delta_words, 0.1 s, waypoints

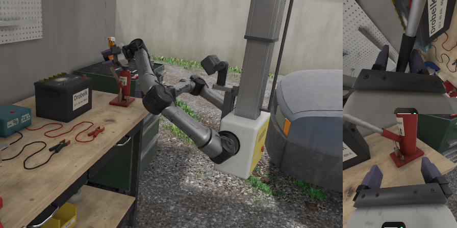R -103 505 1733, -79 17 59, 60 0 80, 94. L -290 318 1602, -92 39 8, 24 70 -67, 50. Base. Camera 1514, 3 33 94, 100 -10 0

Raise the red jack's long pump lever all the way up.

R right 0 cw 1 L right 8 up 3 near 1 tipaway 0 open 40 B500500500
